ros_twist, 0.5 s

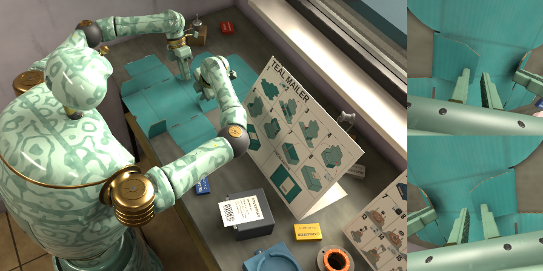R 589 57 44, 7 40 -92, -20 -89 -40, 21. L 609 165 45, -8 -40 -91, -19 -90 40, 20. Base. Camera -88 -685 1116, 41 44 -80, 73 -68 0

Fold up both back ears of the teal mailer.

right_twist: {linear: {x: 0.001, y: 0.002, z: -0.028}, angular: {x: 0.14, y: -0.03, z: 0.00}}
right_gripper: {position: 0.020}
left_twist: {linear: {x: -0.001, y: -0.003, z: -0.030}, angular: {x: -0.14, y: 0.03, z: 0.00}}
left_gripper: {position: 0.020}
cmd_vel: {linear: {x: 0.000, y: 0.000}, angular: {z: 0.000}}
